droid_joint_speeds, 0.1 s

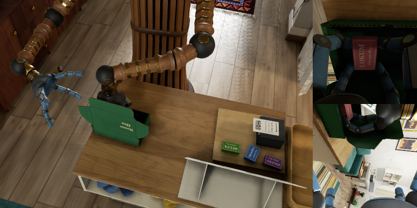R joints 70 44 -74 86 113 -66 -29, 749 -264 1024, 37 90 -24, 72 -11 69, 195, tips 0 -137 159, 138 0 162, 0 137 162, -138 0 161. L joints 12 73 -91 77 74 -86 14, 715 -71 919, -1 1 -100, -62 79 2, 72, tips 0 46 177, 46 -1 177, 2 -45 177, -45 2 177. Torso joints 401. Base. Camera 1537 283 2119, -61 -11 -78, -19 98 1

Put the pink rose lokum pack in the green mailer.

[0.00, 0.00, 0.00, -0.01, 0.00, 0.00, -0.01, 0.00, 0.000, 0.000, 0.000, 0.000, 0.000, 0.000, 0.000, 0.000, 0.000, 0.000, 0.000, 0.000, -0.06, -0.08, -0.07, -0.17, -0.05, 0.13, -0.07, 0.71, 0.000, 0.000, 0.000, 0.000, 0.000, 0.000, 0.000, 0.000, 0.000, 0.000, 0.000, 0.000, 0.004, 0.000, 0.000, 0.00]
